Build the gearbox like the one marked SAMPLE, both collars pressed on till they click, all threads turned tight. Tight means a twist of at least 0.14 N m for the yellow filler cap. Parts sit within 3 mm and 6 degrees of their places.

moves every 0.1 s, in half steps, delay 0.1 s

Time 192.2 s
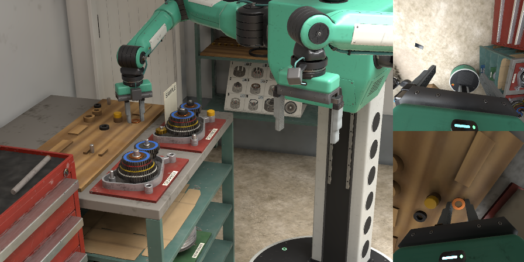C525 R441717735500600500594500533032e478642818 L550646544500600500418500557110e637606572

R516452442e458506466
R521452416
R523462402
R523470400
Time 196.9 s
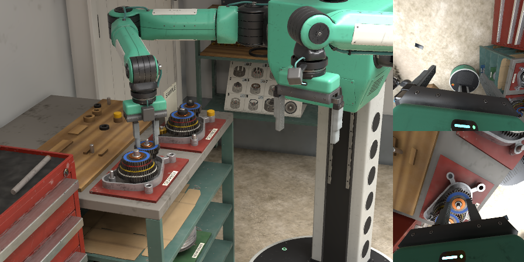C525 R458701653500600500594500533040e437639745 L550647543500600500418500557110e638606572

R484450541
R471460568
R463486587
R458504596500500500497
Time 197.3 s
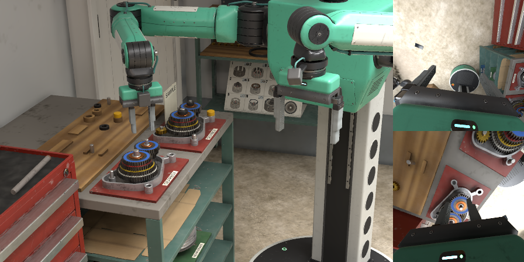C525 R455693659500600500594500533040e438637754 L550647543500600500418500557110e638605571

R457508598
R458508596
R458510596
R458510596
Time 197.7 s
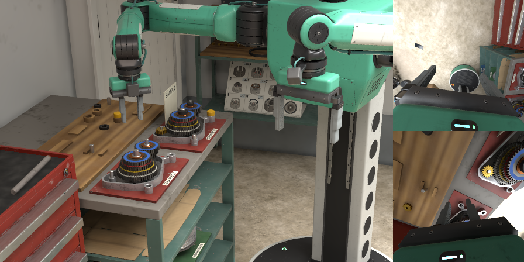C525 R446694680500600499594500533037e445639777 L550646544500600500418500557110e638606572

R458508596
R458508596e546510572
R458508596e548512566
R458508596e547514560 Le496504499
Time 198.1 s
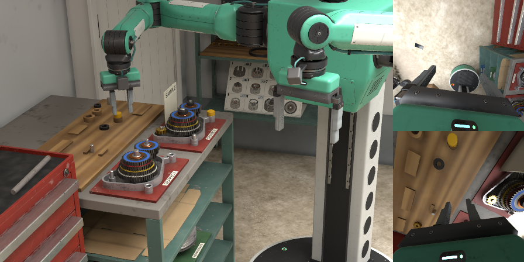C525 R435697704500600499594500533037e456641796 L550646544500600500418500557110e638606572

R458508596
R460508597
R460508597503500500500
R458508596e538504533
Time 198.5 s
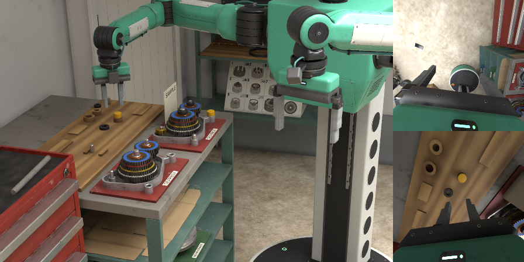C525 R426699722500600499594500533037e467643809 L550646544500600500418500557110e637606571

R458508596e537510530
R458508596e537508530
R458508596e529504522
R461510593
